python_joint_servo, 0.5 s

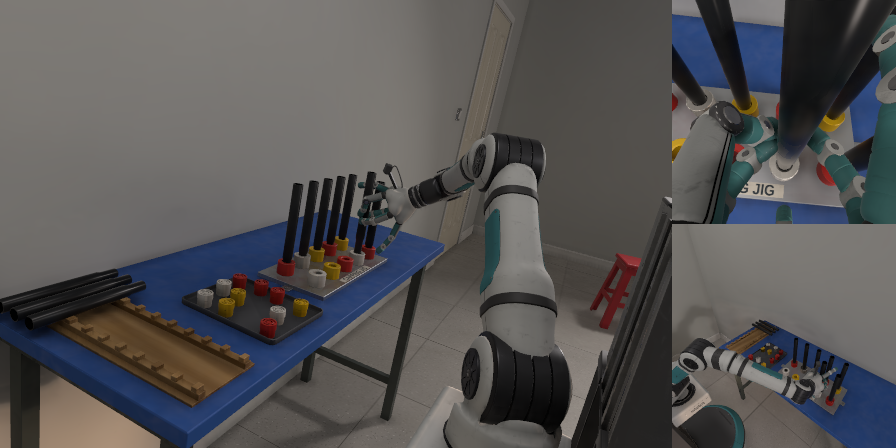R joints 63 37 73 61 59 45, 553 -558 150, 82 4 -57, -40 -67 -63, 77, tips 0 -17 143, 97 -32 140, 21 11 149, -58 80 142, -13 -3 146. Torso joints 424. Base. Camera 46 652 475, 42 -87 -26, -87 -47 17
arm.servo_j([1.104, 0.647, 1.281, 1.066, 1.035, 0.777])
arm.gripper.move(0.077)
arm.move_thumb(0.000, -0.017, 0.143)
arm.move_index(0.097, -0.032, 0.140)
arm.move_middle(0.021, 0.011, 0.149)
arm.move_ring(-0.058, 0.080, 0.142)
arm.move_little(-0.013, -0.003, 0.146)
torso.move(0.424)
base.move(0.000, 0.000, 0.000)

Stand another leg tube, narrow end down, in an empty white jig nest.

arm.servo_j([1.104, 0.672, 1.312, 1.096, 1.009, 0.720])
arm.gripper.move(0.062)
arm.move_thumb(0.000, -0.012, 0.140)
arm.move_middle(0.013, 0.002, 0.144)
arm.move_little(-0.008, -0.003, 0.144)
